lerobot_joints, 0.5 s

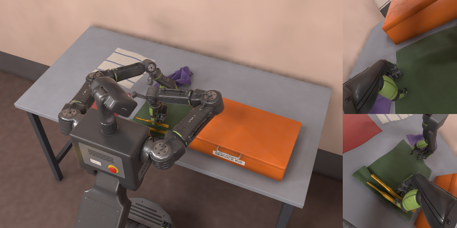R joints 101 21 -104 117 79 -76 89, 365 -13 65, -36 -6 -93, 92 13 -37, 10, tips 16 34 125, 22 60 127, 5 58 125, -13 56 121, -27 53 109. L joints 79 17 -84 57 102 -59 -36, 592 20 17, -7 2 -100, -34 94 5, 36, tips 15 -21 125, 21 -72 125, 4 -72 125, -12 -72 121, -28 -75 109. Torso joints 337. Base. Camera -780 -661 1562, 61 29 -74, 41 -91 -2
{"right_j1.pos": 101.5, "right_j2.pos": 21.4, "right_j3.pos": -103.7, "right_j4.pos": 117.1, "right_j5.pos": 79.3, "right_j6.pos": -76.3, "right_j7.pos": 89.2, "right_grip.pos": 11, "right_thumb_x.pos": 16.2, "right_thumb_y.pos": 33.5, "right_thumb_z.pos": 124.6, "right_index_x.pos": 21.9, "right_index_y.pos": 59.5, "right_index_z.pos": 126.7, "right_middle_x.pos": 4.5, "right_middle_y.pos": 58.3, "right_middle_z.pos": 125.2, "right_ring_x.pos": -12.8, "right_ring_y.pos": 55.9, "right_ring_z.pos": 121.3, "right_little_x.pos": -27.3, "right_little_y.pos": 52.7, "right_little_z.pos": 109.4, "left_j1.pos": 79.1, "left_j2.pos": 16.5, "left_j3.pos": -84.3, "left_j4.pos": 56.6, "left_j5.pos": 102.0, "left_j6.pos": -58.9, "left_j7.pos": -36.1, "left_grip.pos": 37, "left_thumb_x.pos": 15.2, "left_thumb_y.pos": -21.4, "left_thumb_z.pos": 124.6, "left_index_x.pos": 21.2, "left_index_y.pos": -72.1, "left_index_z.pos": 125.3, "left_middle_x.pos": 3.8, "left_middle_y.pos": -72.2, "left_middle_z.pos": 125.1, "left_ring_x.pos": -12.2, "left_ring_y.pos": -72.2, "left_ring_z.pos": 121.3, "left_little_x.pos": -28.1, "left_little_y.pos": -74.8, "left_little_z.pos": 109.0, "t1.pos": 337.2, "forward.pos": 0.0, "left.pos": 0.0, "turn_left.pos": 0.0}

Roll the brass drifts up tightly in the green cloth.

{"right_j1.pos": 100.7, "right_j2.pos": 21.6, "right_j3.pos": -103.7, "right_j4.pos": 116.3, "right_j5.pos": 80.1, "right_j6.pos": -75.8, "right_j7.pos": 87.8, "right_grip.pos": 0, "right_thumb_x.pos": 17.6, "right_thumb_y.pos": 55.6, "right_thumb_z.pos": 115.9, "right_index_x.pos": 20.3, "right_index_y.pos": 43.3, "right_index_z.pos": 120.8, "right_middle_x.pos": 4.7, "right_middle_y.pos": 51.9, "right_middle_z.pos": 122.2, "right_ring_x.pos": -12.5, "right_ring_y.pos": 53.6, "right_ring_z.pos": 120.4, "right_little_x.pos": -27.5, "right_little_y.pos": 53.1, "right_little_z.pos": 108.7, "left_j1.pos": 79.1, "left_j2.pos": 16.5, "left_j3.pos": -84.3, "left_j4.pos": 56.5, "left_j5.pos": 102.0, "left_j6.pos": -58.9, "left_j7.pos": -36.1, "left_grip.pos": 38, "left_thumb_x.pos": 15.1, "left_thumb_y.pos": -21.0, "left_thumb_z.pos": 124.2, "left_index_x.pos": 21.1, "left_index_y.pos": -71.4, "left_index_z.pos": 125.4, "left_middle_x.pos": 4.8, "left_middle_y.pos": -73.2, "left_middle_z.pos": 125.1, "left_ring_x.pos": -12.2, "left_ring_y.pos": -72.3, "left_ring_z.pos": 121.2, "left_little_x.pos": -28.0, "left_little_y.pos": -74.9, "left_little_z.pos": 109.0, "t1.pos": 337.2, "forward.pos": 0.0, "left.pos": 0.0, "turn_left.pos": 0.0}
